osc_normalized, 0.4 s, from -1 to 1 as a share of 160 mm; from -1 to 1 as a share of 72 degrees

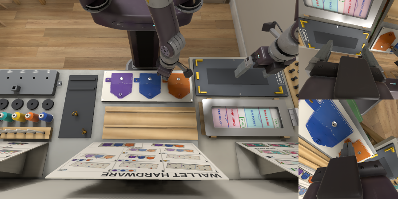R 332 109 52, 0 0 -100, -89 46 0, 3. L 378 412 177, 0 0 -100, 0 -100 0, 94. Base. Camera 654 41 682, -32 -1 -95, -1 100 0

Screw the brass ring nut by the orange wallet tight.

[-0.001, 0.001, -0.002, 0.000, -0.001, 0.029, 0.33, 0.000, 0.000, 0.000, 0.000, 0.000, 0.000, -1.00, 0.000, 0.000, 0.000]
